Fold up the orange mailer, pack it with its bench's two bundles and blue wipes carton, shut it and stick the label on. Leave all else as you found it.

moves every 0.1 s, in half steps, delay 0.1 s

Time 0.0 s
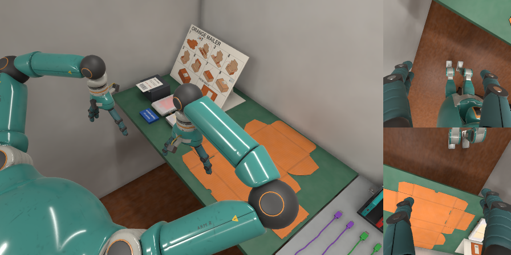C545 R499658374501600499414501551126t500425646i512574647m488574647e541615315 L427667421499600500587500450126t500575645i512426647m488426647e355621435

hold
R500494500e503504505 L500494500e503504505
R500482500e508508513 L500482500e507510509
R500468498e509504518 L500468500e510504512
R498456498e507494519 L500456500502500500500e511494510
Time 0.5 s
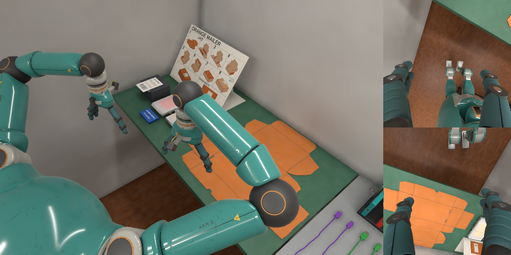C545 R499655374501600499414501551126t500425646i512574647m488574647e542616317 L427664421500600500586500450126t500575645i512426647m488426647e356622436

R498446498502500498500e503486519 L500444498502500498500e513484506
R500448500e500480514 L498448498e510478502
R500458500e499476508 L498460500e506476499
R500464500e499476506 L500464500e504474499
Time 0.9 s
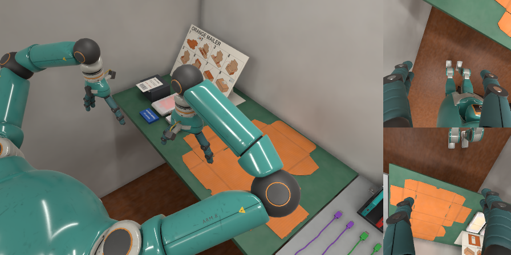C545 R499644374502600501414501550126t500425646i512574647m488574647e543613320 L427653420500600501587500450126t500575645i512426647m488426647e358619437

R500458500e497472506 L502456500e507470497
R500460500e495470503 L500458500e505468495
R500464498e496474501 L500464500e503472494
R500468500e495478503 L500468500e503476494
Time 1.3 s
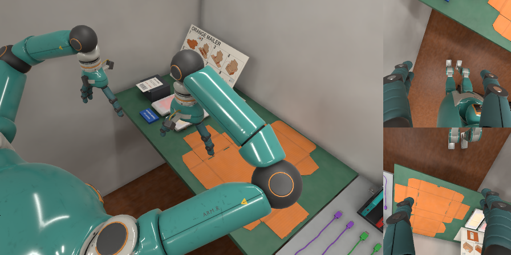C545 R499634374502600501414501550126t500425646i512574647m488574647e542607321 L427643420500600500586500450126t500575645i512426647m488426647e359613436

R500472502e495484505 L500470500e503480492
R502480502498500502500e496484501 L502480502e499480492
R502496502e497500504 L501498504498500502500e503498496
R502508502e501514508 Le506510501
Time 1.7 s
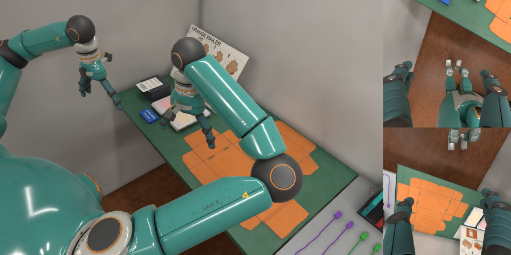C545 R499629374501600500414501550126t500425646i512574647m488574647e541603322 L427638420500600500587500450126t500575645i512426647m488426647e359607435

hold
hold
L500496498
hold
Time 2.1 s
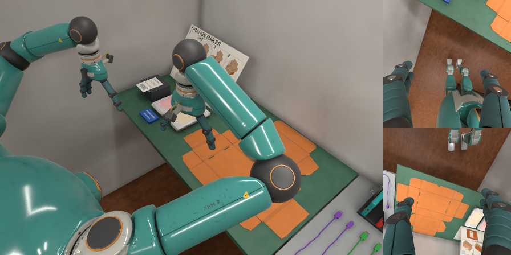C545 R499630374501600499414501550126t500425646i512574647m488574647e541605323 L427639421499600499587500450126t500575645i512426647m488426647e360609435

B502500493
B506501480
B511502464
B515503450
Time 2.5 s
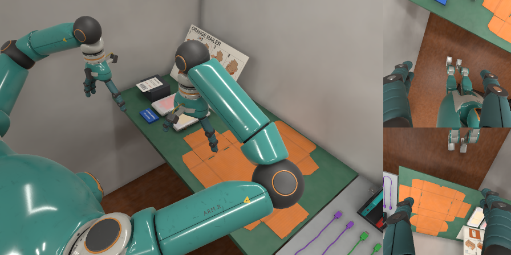C545 R501630372501600500415501553126t500425646i512574647m488574647e542605320 L430639421499600499585500448126t500575645i512426647m488426647e364609437

B518503440
B519503434
B519503433
B519503437
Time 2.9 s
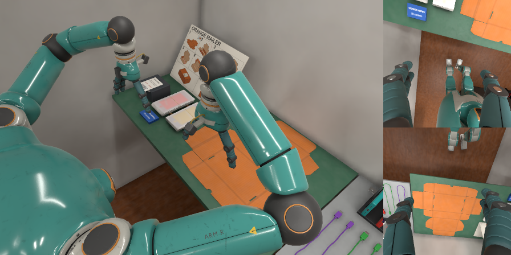C545 R515630361501600499427501569126t500425646i512574647m488574647e544605303 L456639423499600499573500431126t500575645i512426647m488426647e389609450

B517502445
B513502456
B508502471
B503501487
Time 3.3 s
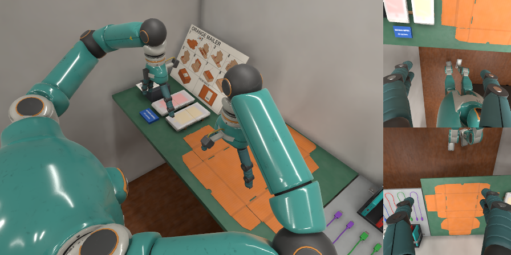C545 R524630350500600499439501579126t500425646i512574647m488574647e544605287 L476639420499600500561500421126t500575645i512426647m488426647e417609458

hold
hold
hold
hold
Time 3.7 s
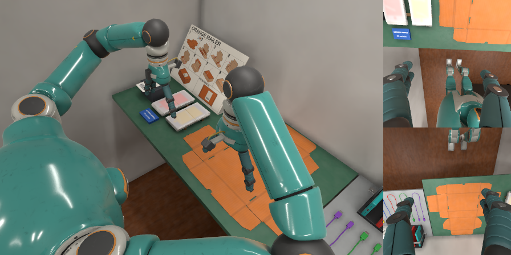C545 R524630349501600499440501580126t500425646i512574647m488574647e543605285 L476639419499600500560500420126t500575645i512426647m488426647e420609459

hold
hold
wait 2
R503504505502500500500
R506508511504498499500
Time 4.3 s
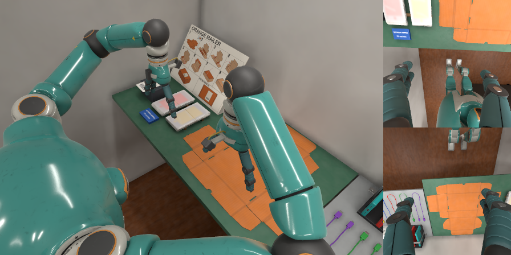C545 R524630349501600500440501580126t500425646i512574647m488574647e543605285 L476639419499600500560500420126t500575645i512426647m488426647e420609459

R511510518507496497500
R516512525509496495500
R520516529511496494500
R523520534513494492500
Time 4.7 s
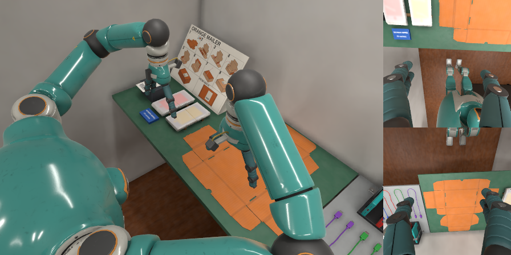C545 R527632353503600505438498578126t500425646i512574647m488574647e544606286 L476639419499600500560500420126t500575645i512426647m488426647e420609459

R528524539516492490500e502512498
R535526544518490489500e502514498
R541526549518488487500e504520499
R544528552519486483500
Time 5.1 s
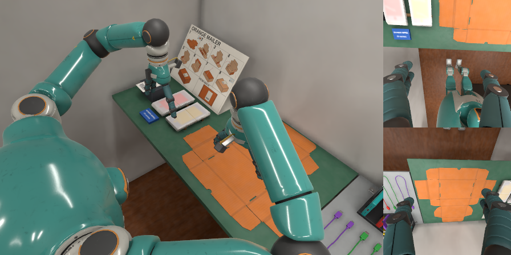C545 R534638363510598517432494573126t500425646i512574647m488574647e544609286 L476639419499600500560500420126t500575645i512426647m488426647e420609459

R550528555522484477500
R554526557523482473500
R556526558521478471500
R560526556520476467500
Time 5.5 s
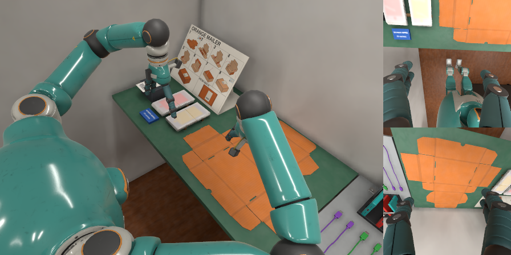C545 R546644376522591534422496563126t500425646i512574647m488574647e545615287 L476639419499600500560500420126t500575645i512426647m488426647e420609459

R562524557521474461500
R562522555519472457500
R558518552516470452500e502540498
R555518551513468445500e501544496
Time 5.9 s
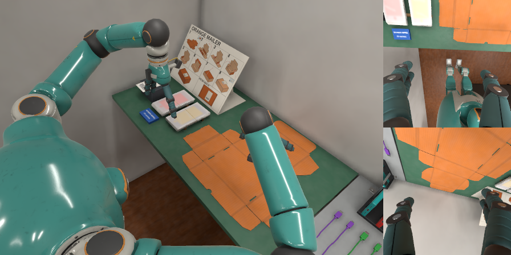C545 R560648388539577552412514546126t500425646i512574647m488574647e546622286 L477639419499600500560500420126t500575645i512426647m488426647e420609459

R547516548510464441500e499546494
R539512545508462438500e497544491
R530516541505462434500e497548491
R518514537501460429500e495548491
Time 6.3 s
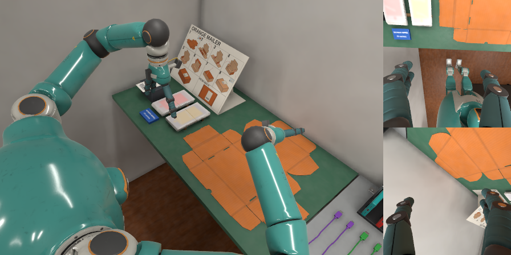C545 R570651399551553568417551523126t500425646i512574647m488574647e546632286 L476639419499600500560500420126t500575645i512426647m488426647e420609459

R502518535498458427500e494548489 L500500500
R489522531496458424500e492548487
R475534528496456424500e490552486
R470544523499456441500e488552484
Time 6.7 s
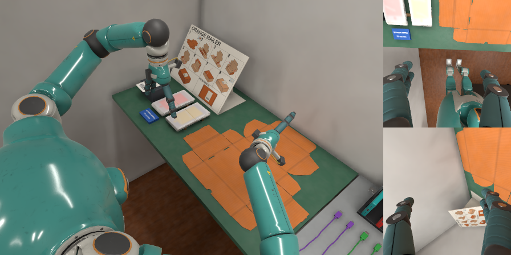C545 R570655407548526584454589499126t500425646i512574647m488574647e545642284 L476639419499600500560500420126t500575645i512426647m488426647e420609459

R471552516504460464500
R470558507507462479500
R466566499507460485500
R461566492504460486500
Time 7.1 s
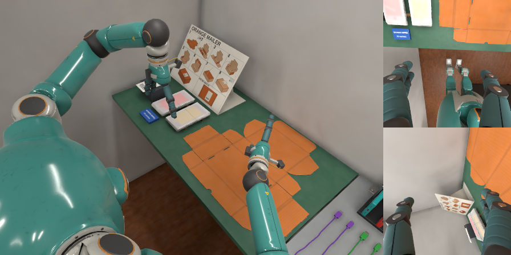C545 R562667411525513596481598491126t500425646i512574647m488574647e542652281 L477639419499600500560500420126t500575645i512426647m488426647e420609459

R450546494504458486500
R438510506505452481500e500502510
R431480515502446476500e508482524
R429474515494444475500e513468532
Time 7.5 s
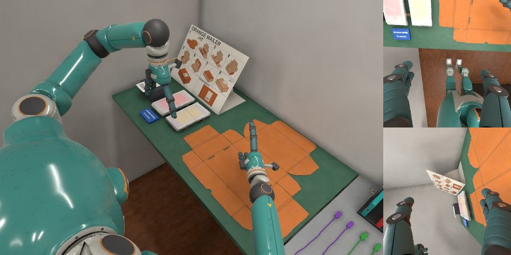C545 R550673411492509599498600491126t500425646i512574647m488574647e540658279 L477639419499600500560500420126t500575645i512426647m488426647e420609459

R437488504484446473500e515462535
R449506492476452472500e513462532
R464520482470458471500e511462532
R480528474464462470500e511462532
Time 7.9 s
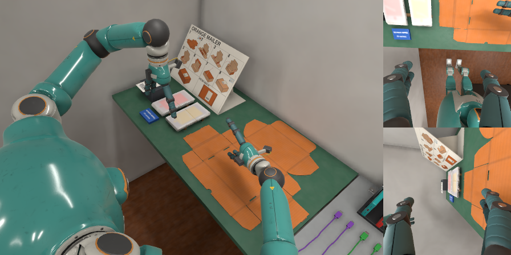C545 R536673411459527587524595481126t500425646i512574647m488574647e543650286 L477639419499600500560500420126t500575645i512426647m488426647e420609459

R497534467458470471500e509464530
R514534462456478471500e508464528
R529530456454484470500e504462527
R540528452452490470500e504464525
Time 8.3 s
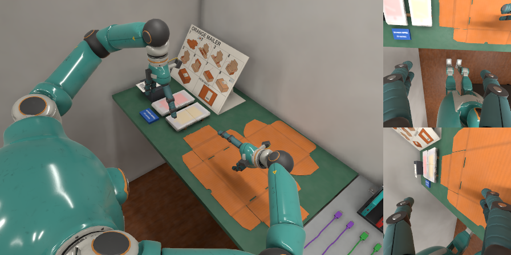C545 R537681402453561564549578461126t500425646i512574647m488574647e545642292 L477639419499600500560500420126t500575645i512426647m488426647e420609459

R548518453454494470500e502466523
R552514452458500473500e503470521
R556502452462504474500e501470516
R556498452462508474500e499472516
